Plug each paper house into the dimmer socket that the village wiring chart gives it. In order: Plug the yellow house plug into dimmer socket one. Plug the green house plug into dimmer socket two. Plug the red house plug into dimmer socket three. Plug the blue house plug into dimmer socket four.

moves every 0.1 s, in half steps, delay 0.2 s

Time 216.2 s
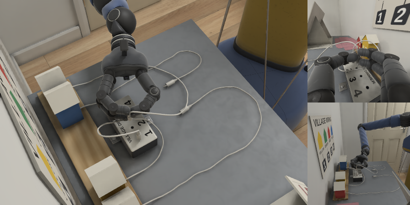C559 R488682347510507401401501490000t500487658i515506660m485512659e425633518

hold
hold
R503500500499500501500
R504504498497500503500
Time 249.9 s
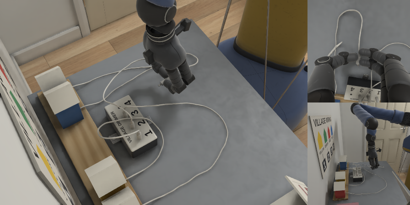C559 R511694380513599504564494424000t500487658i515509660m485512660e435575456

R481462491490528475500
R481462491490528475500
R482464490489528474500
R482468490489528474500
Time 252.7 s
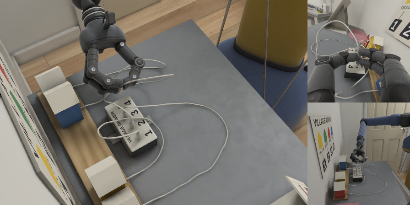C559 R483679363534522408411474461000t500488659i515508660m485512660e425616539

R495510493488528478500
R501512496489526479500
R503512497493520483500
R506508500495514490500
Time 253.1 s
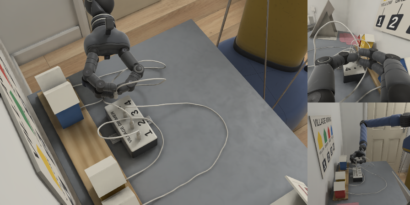C559 R480681361518510402402489481000t500488659i515508660m485512660e425623536

R504504501497508494500
R504502501e500502494
Re500496494
hold
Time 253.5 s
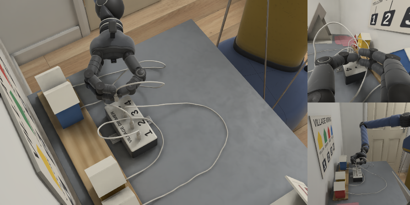C559 R480683361510507401401496489000t500488659i515508660m485512660e426628533

hold
hold
hold
R503498500499500499500
R504502498500500497500
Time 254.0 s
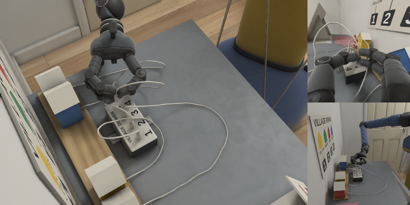C559 R480683361510506401401496490000t500488659i515508660m485512660e425627532

R507506495500500497500
R507508495500500494500
R507508495
R504506496
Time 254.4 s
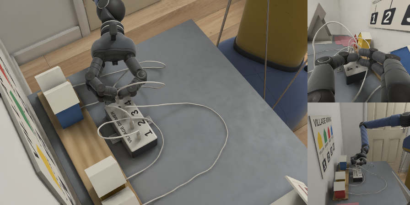C559 R481684360510506401401498489000t500488659i515508660m485512660e425628531

R504504493
R503504494
R503504494
R504504498
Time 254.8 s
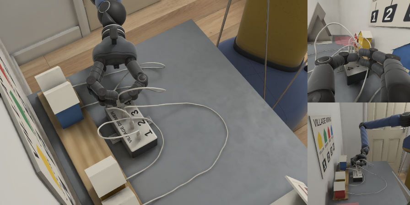C559 R481686359511506401401499489000t500488659i515508660m485512660e425630529

R504504501
R503506503
R503506503
R504506504
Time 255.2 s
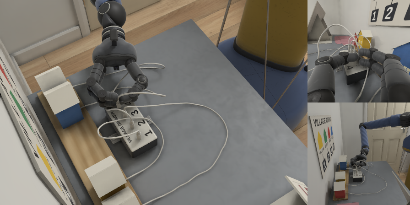C559 R481687358510506401401499490000t500488659i515508660m485512660e425630529

hold
R503504503
hold
hold
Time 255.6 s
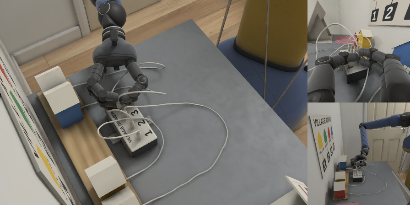C559 R481688359510505401401499490000t500488659i515508660m485512660e426630529

R503506506
R503510506
R503512506
R503514506
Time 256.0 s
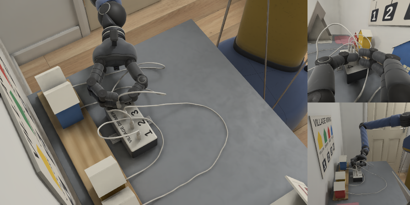C559 R481688359510505401401499490000t500488659i515508660m485512660e426630529

R502512507
R502510507
R502510507
hold
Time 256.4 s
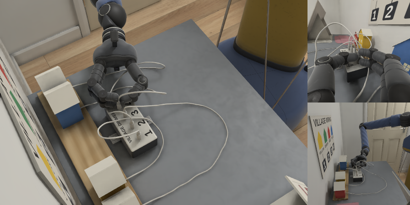C559 R481689359511505401401499489000t500488659i515508660m485512661e426631529

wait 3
R502504504
R501498501
R501494501
hold
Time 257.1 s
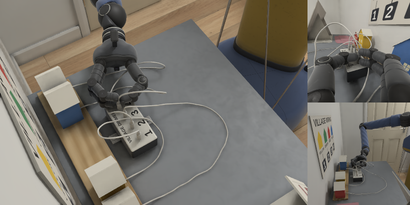C559 R481689359511505401401499489000t500488659i515508660m485512661e426631529

R503494503
hold
hold
Rt500511493i500492495m500491494
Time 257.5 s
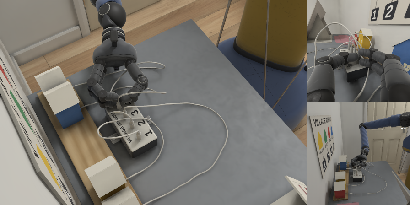C559 R481689359510506401401499489000t500488659i515508660m485512661e426631529

Rt500503496i500500498m500498497
Rt500494500i500509500m500505499
Rt500491501i500512500m500508499
Rt500490501i500512500m500509500
R503498500t500494500i500506501
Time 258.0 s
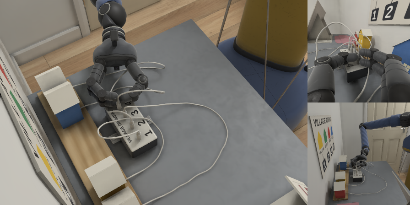C559 R481688359510506401401499489005t500485658i515512659m485514659e426631529

Rt500498499m500502500
hold
Rm500499500
hold
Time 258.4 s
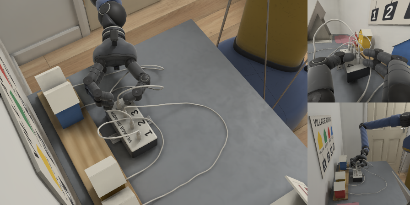C559 R481688359510506401401499490020t500478658i515520660m485521660e426631529

hold
hold
hold
R501498501
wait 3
R503496506m500500501
R502494513
R500490521
R499486528t500496501i500504500m500504500
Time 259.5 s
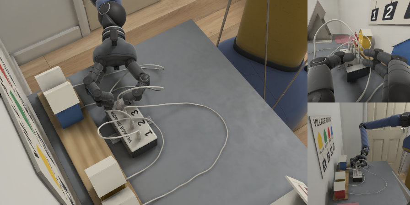C559 R481688360510506401401499489020t500478658i515520660m485520660e426631530

R502480534t500487502i500513500m500513500
R505472539t500483506i500520509m500520509
R508460542t500484508m500516508
R509450543m500510507
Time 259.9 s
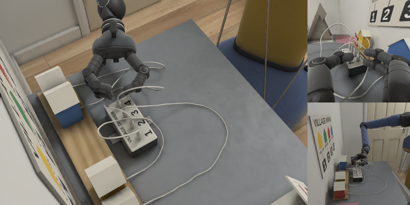C559 R481686365510506401401499490028t500474659i515524660m485524660e426628535

R512444543500500500500m500503502
R512440543t500499501i500501500
R513444539
R512452535
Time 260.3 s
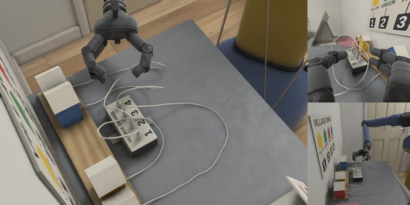C559 R482677374510506401401499490060t500458667i515540669m485540669e428622546

R508464526
R507476517
R506486508
hold
